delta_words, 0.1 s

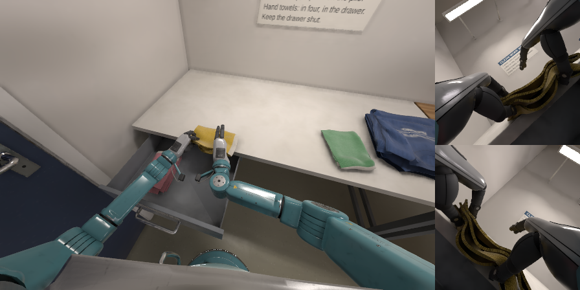R 8 493 425, 5 61 79, 4 -79 61, 96, tips 15 0 125, 22 116 119, 4 123 122. L -101 500 450, 43 57 70, -30 82 -48, 5, tips 14 -35 124, 22 -54 127, 2 -55 127. Base. Head 5 50. Camera 1350, 0 77 64, 100 0 0

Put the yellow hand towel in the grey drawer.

R left 1 up 2 near 3 tipaway 0t500500499i500503499m500500500 L right 0 close 4t506462481i497529485m503516491 B500500500
